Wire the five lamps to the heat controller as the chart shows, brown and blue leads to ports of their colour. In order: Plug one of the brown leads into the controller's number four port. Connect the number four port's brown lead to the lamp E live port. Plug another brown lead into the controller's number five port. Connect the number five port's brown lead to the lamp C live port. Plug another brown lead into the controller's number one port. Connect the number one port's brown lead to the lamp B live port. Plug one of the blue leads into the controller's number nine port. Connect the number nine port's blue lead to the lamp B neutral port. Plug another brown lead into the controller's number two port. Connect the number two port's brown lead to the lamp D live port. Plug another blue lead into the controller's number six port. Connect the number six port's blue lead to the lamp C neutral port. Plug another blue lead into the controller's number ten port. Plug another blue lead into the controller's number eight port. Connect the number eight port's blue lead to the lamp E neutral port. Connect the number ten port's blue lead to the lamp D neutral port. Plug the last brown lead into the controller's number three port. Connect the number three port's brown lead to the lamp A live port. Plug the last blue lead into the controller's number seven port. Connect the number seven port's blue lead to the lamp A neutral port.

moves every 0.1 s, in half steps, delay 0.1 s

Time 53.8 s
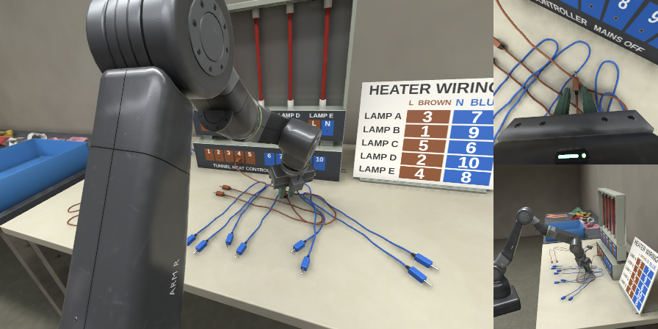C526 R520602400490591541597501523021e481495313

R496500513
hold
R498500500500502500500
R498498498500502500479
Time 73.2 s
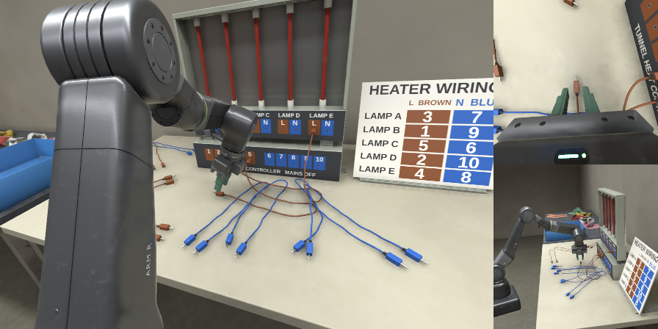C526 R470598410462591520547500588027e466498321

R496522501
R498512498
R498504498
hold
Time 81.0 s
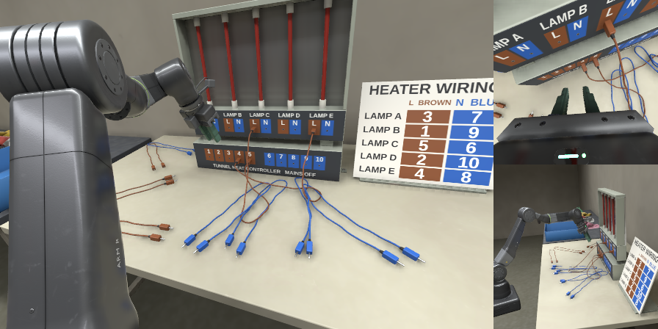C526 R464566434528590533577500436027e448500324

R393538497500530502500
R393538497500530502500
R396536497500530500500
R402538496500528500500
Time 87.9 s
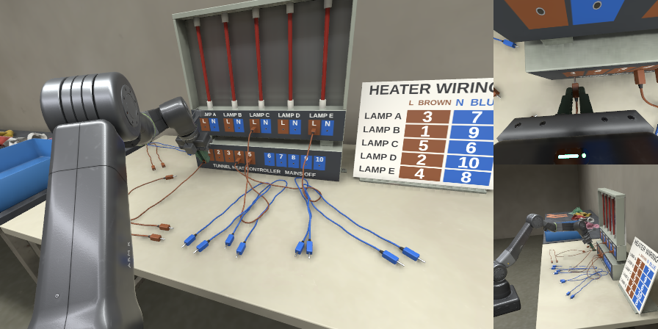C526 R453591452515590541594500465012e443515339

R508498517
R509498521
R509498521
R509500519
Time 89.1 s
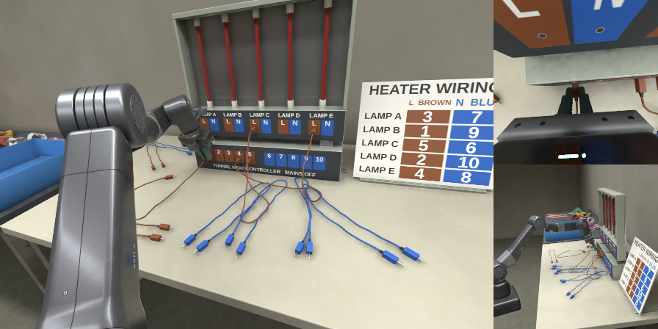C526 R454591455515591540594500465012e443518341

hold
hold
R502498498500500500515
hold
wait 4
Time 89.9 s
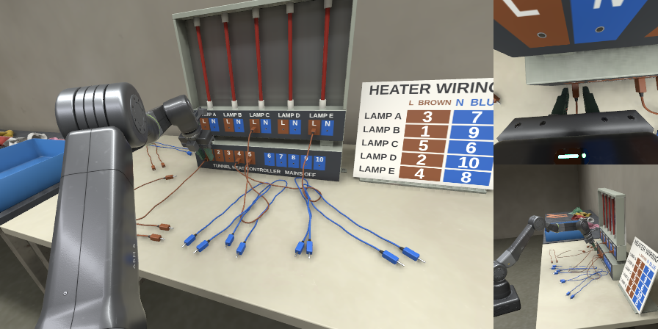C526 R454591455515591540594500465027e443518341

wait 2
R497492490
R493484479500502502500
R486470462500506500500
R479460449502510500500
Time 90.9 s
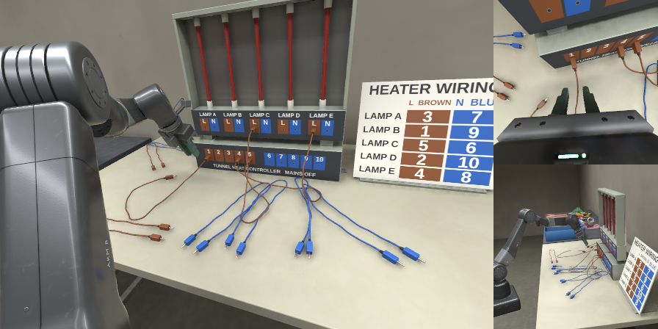C526 R444578438524589538585500447027e439504327

R421498511505554495500
R417516538505552493500
R421534544505544493500
R430540534503534495500
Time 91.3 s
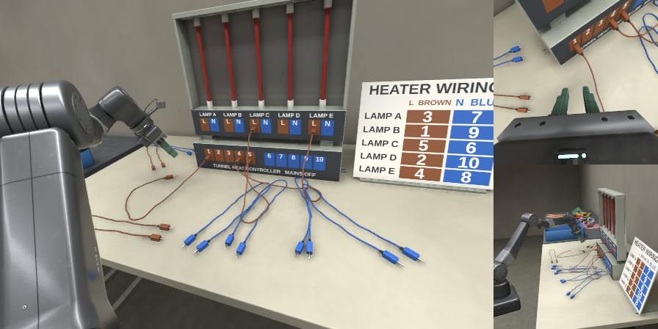C526 R424580442543586528554500416027e421521337

R448538518502522498500
R464534505502512498500
R479522497502506500500
R487514496500502500500
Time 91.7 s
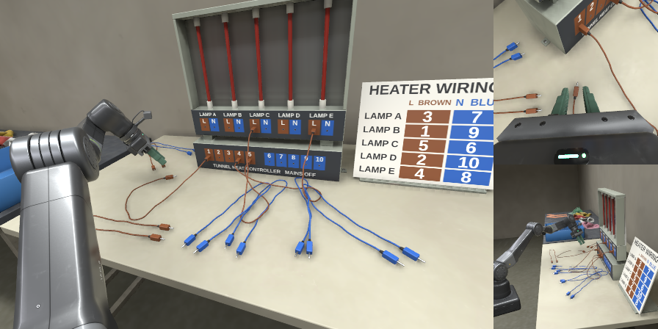C526 R415587445548585523544500410027e414535343

R493508497500502500500
R498506498
hold
hold
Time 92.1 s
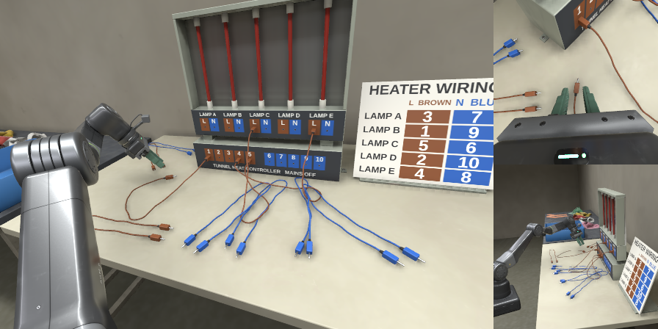C526 R414589445548585523543500410027e413537344

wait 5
R504508497
R508522499
R510536503500502500500
R510546503500504500500
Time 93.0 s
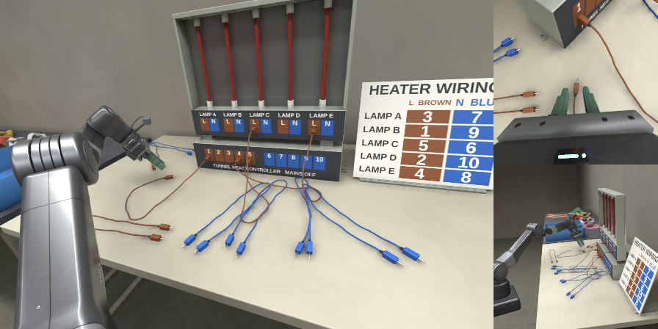C526 R415591445548585523543500410027e414537344

R510544503
R508532501
R506520499
R504512499
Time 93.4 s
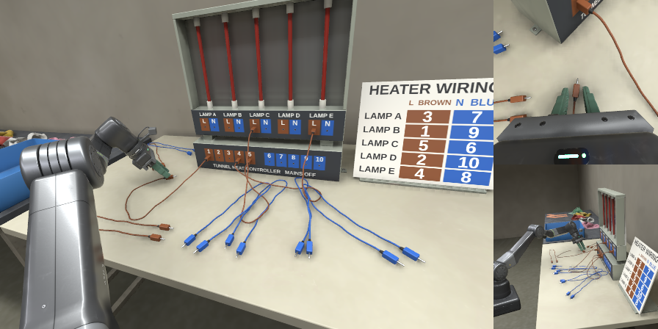C526 R416601446548585522541500409027e414540346

R504504499
hold
R502498498500500500473
hold
hold
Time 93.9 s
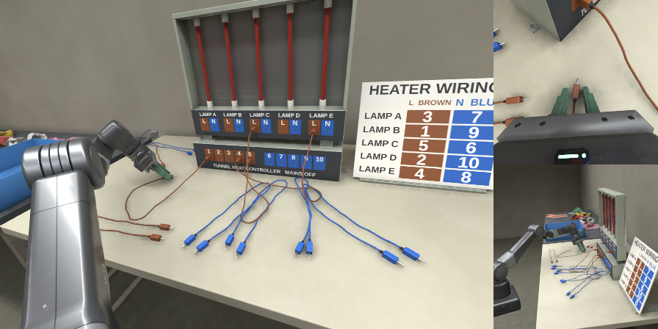C526 R417603446548585522541500409027e414540346

hold
hold
hold
hold
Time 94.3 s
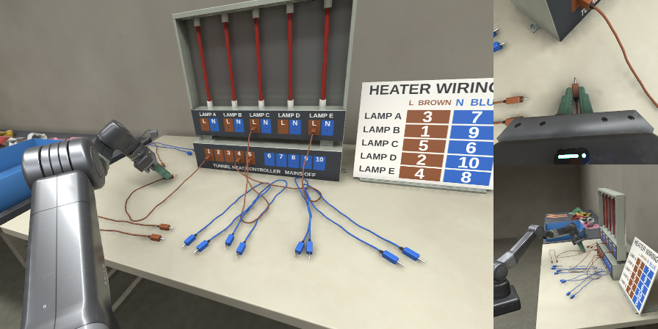C526 R417603446548585522541500409012e414540346

hold
R502488498
R504474497
R508452497500496500500
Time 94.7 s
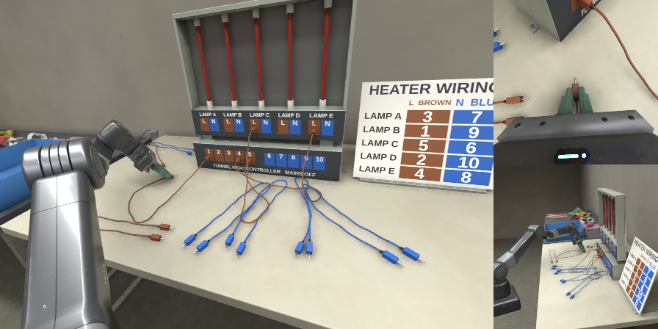C526 R417602446548585522541500409012e414540346

R514436496500492500500
R531422493502484500500
R553418490502474500500
R579422485500466500500
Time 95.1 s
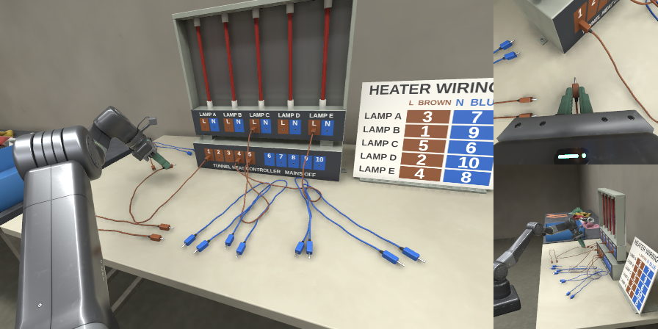C526 R422587445546584527550500413012e420526340

R596434478500460500500
R609446472500456500500
R615452469502456500500
R613458470502456500500
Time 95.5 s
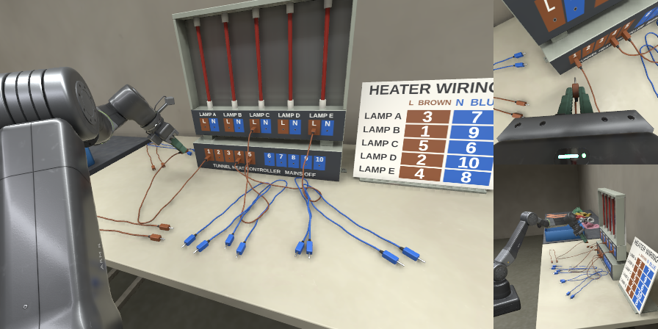C526 R441574441538584538572500430012e432508330

R609460474500458500500
R595466486500466500500
R575474501500474498500
R548484513500482498500
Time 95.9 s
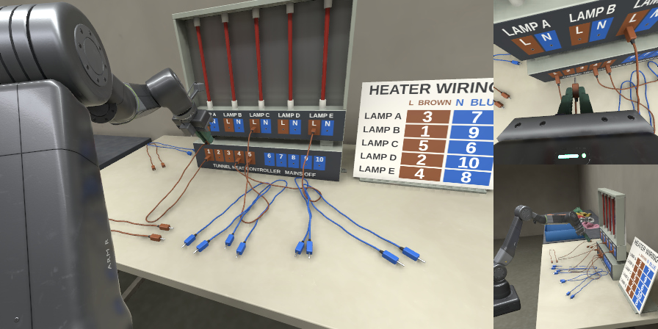C526 R464566437524584549590501456012e447496318

R529492520502490500500
R515496518502496500500
R508498513500498500500
R503498508
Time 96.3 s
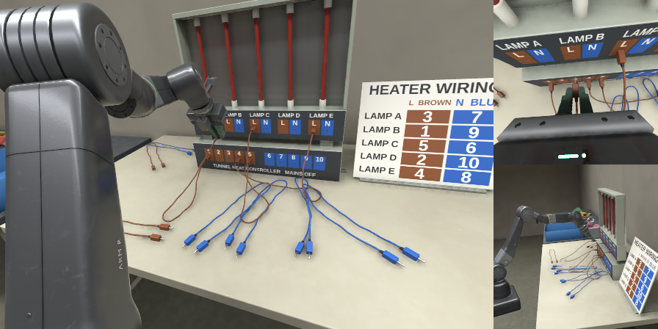C526 R472564441519584551593500464012e451498321

R501498504
hold
hold
hold
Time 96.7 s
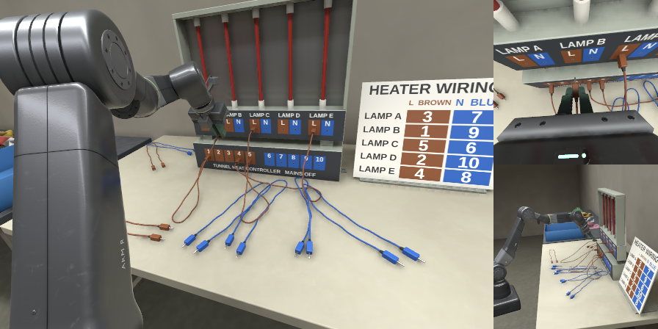C526 R472564442519584551594500465012e451498322

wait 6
R507496517
R511492535
R513496536
R512496529
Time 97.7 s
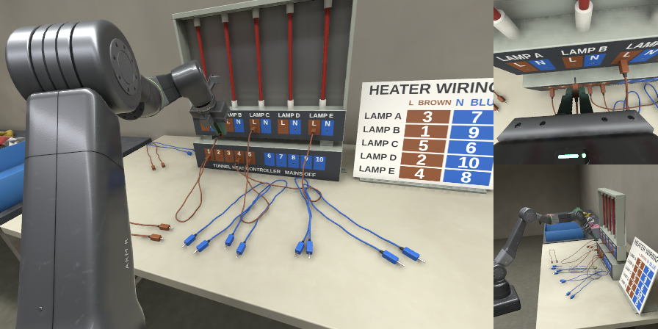C526 R473564446519584551593500464012e452501326

R511496521
R508496515
R506498515
R507500517
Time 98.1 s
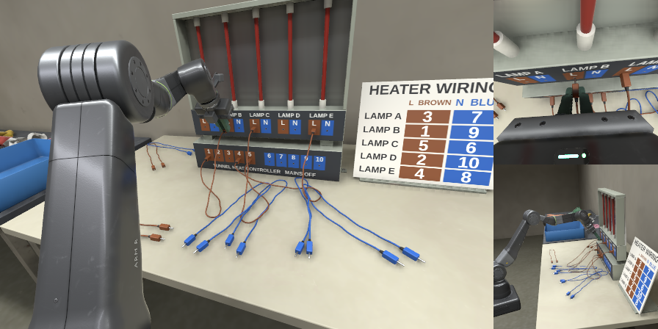C526 R476563452519584551594500465012e453506331

R509500519
R509500521502498498500
hold
R506500511504500499500
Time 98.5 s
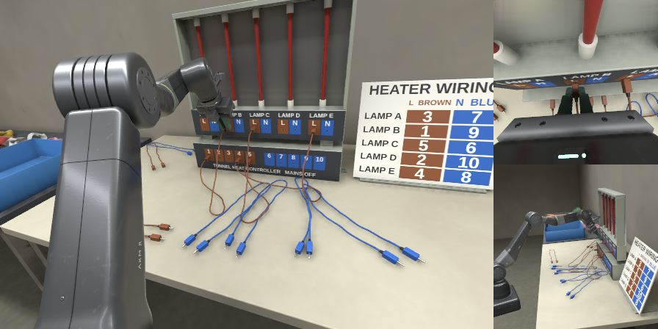C526 R477563454519585550594499465012e453509334

hold
hold
R503500504502500500500
R500498498500500500500
R499498496
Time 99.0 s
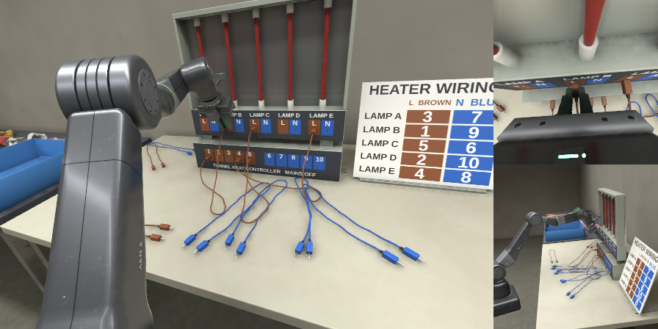C526 R477563454519585550594500465012e453509334

hold
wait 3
R500498498500500500515
hold
hold
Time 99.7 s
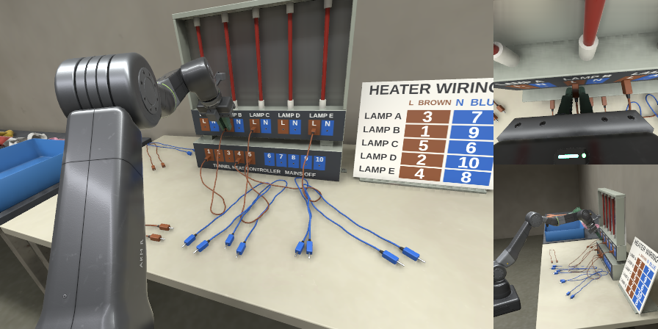C526 R477563454519585550594500465012e453509334

hold
hold
hold
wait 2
R499492490
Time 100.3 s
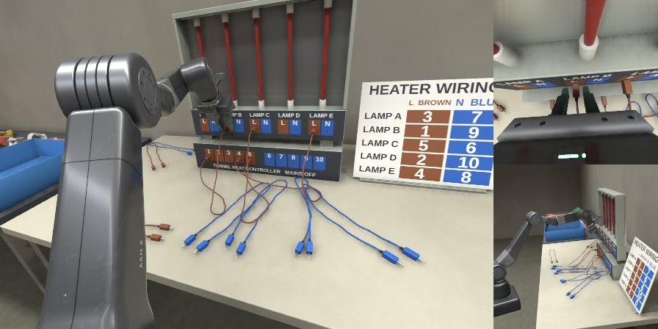C526 R477563454519585550594500465027e453509334

R495486480500498500500
R489476465500492500500
R487474451500488500500
R490476441498476500500
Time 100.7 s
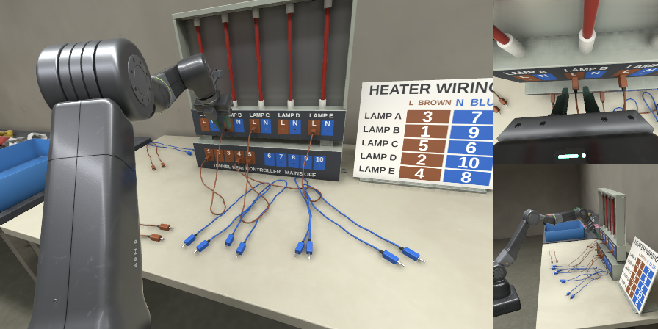C526 R475559448516585551595500470027e453502326

R494486432498462500500
R504500427498446502500
R510510426496434501500
R512518426496430501500
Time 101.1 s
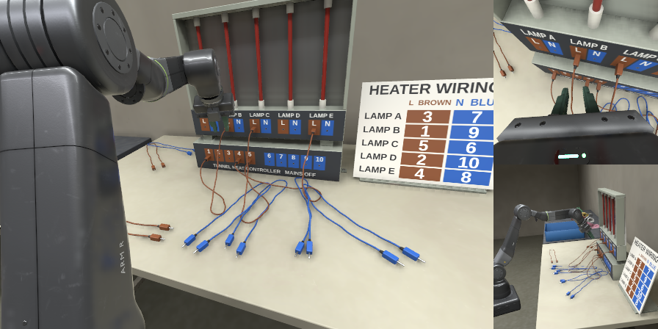C526 R475558434499585552600500502027e456493315

R512522426496428501500
R514522425496426499500
R514522425496426499500
R513520423496426499500
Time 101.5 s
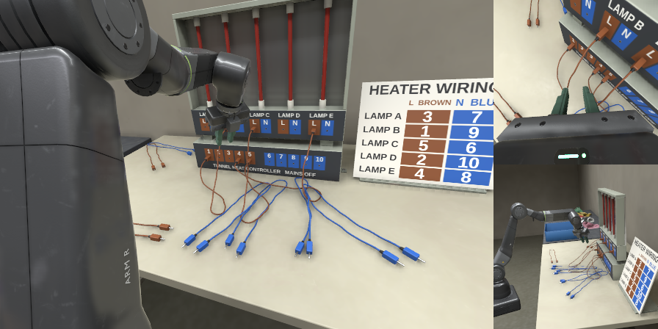C526 R477563418473587542584499555027e463489308

R513522423498426498500
R514522425498426498500
R514524425497426496500
R513522423497426496500
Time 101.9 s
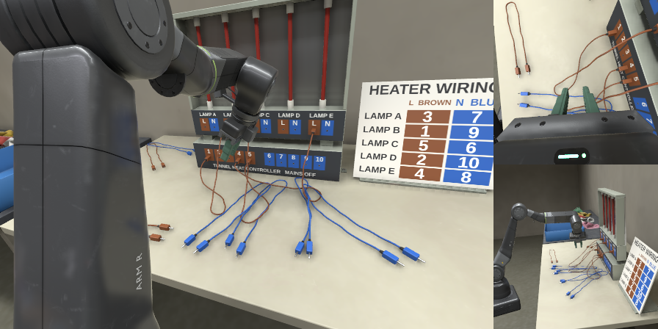C526 R481569399455588517534499594027e470490307

R513522423497426496500
R514522425497426496500
R514522425497426496500
R513522423499426496500
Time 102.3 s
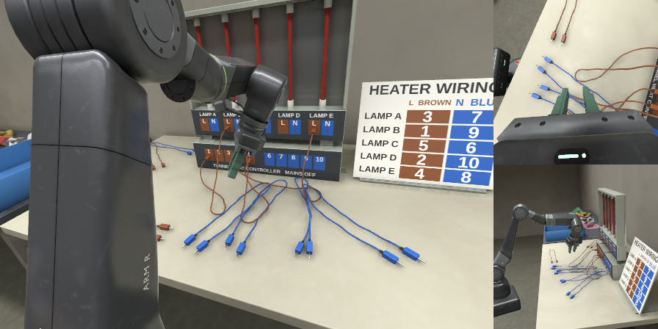C526 R483573385454589494486499599027e471491308

R513524423499426496500
R514524425499428496500
R512524430501432496500
R511528434501442496500
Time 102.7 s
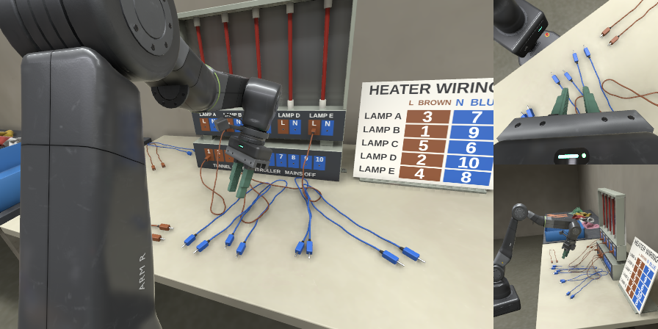C526 R486579367468590471431499572027e469489307

R508534440499454496500
R506534455500470498500
R504528469500482500500
R503520477500490500500
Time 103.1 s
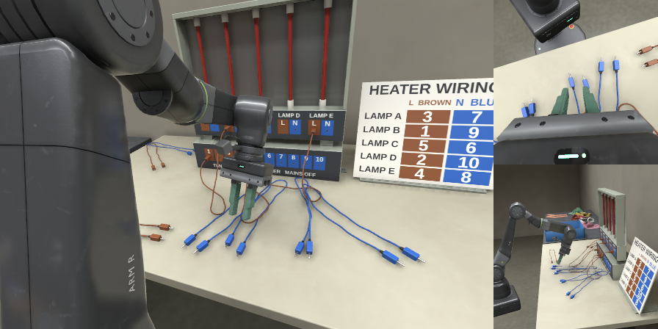C526 R488586357477590464416500554027e467488305

R502514486
R501508490502498498500
R499504494
hold
